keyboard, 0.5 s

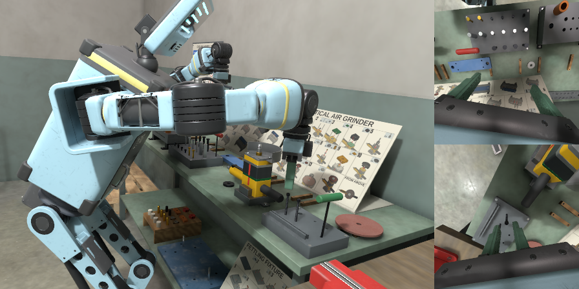R 209 285 798, 0 100 -1, 29 1 96, 26. L 18 152 1434, 2 100 1, -18 0 98, 106. Base. Camera 407, 2 24 97, 100 -7 0

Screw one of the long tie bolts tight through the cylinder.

R> f21 s1 L> w1
